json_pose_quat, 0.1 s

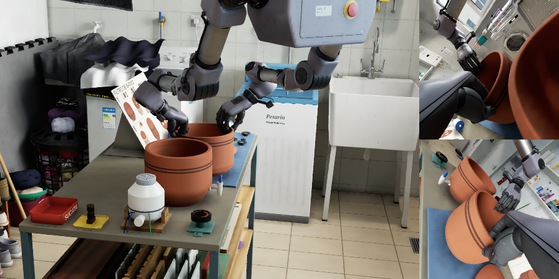R 567 -131 150, 25 12 -96, 2 99 13, 1, tips 15 38 124, 21 54 126, 5 55 125, -12 61 121, -32 66 109. L 571 79 150, 25 -14 -96, 3 99 -14, 1, tips 14 -41 124, 21 -56 125, 5 -58 126, -12 -61 122, -33 -68 109. Base. Camera -1175 1008 754, 82 -50 -29, -51 -86 2
{"right": {"position": [0.567, -0.131, 0.150], "rotation": [0.126, 0.016, 0.990, 0.065], "gripper": 0.001, "thumb": [0.015, 0.038, 0.124], "index": [0.021, 0.054, 0.126], "middle": [0.005, 0.055, 0.125], "ring": [-0.012, 0.061, 0.121], "little": [-0.032, 0.066, 0.109]}, "left": {"position": [0.571, 0.079, 0.150], "rotation": [0.127, 0.004, 0.990, -0.069], "gripper": 0.001, "thumb": [0.014, -0.041, 0.124], "index": [0.021, -0.056, 0.125], "middle": [0.005, -0.058, 0.126], "ring": [-0.012, -0.061, 0.122], "little": [-0.033, -0.068, 0.109]}, "base": [0.000, 0.000, 0.000]}

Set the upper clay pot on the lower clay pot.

{"right": {"position": [0.572, -0.132, 0.199], "rotation": [0.131, 0.019, 0.989, 0.066], "gripper": 0.000, "thumb": [0.020, 0.070, 0.106], "index": [0.019, 0.032, 0.115], "middle": [0.005, 0.044, 0.119], "ring": [-0.012, 0.056, 0.120], "little": [-0.032, 0.064, 0.109]}, "left": {"position": [0.576, 0.079, 0.199], "rotation": [0.130, 0.001, 0.989, -0.070], "gripper": 0.000, "thumb": [0.020, -0.076, 0.105], "index": [0.020, -0.036, 0.116], "middle": [0.005, -0.044, 0.120], "ring": [-0.012, -0.055, 0.120], "little": [-0.033, -0.066, 0.109]}}
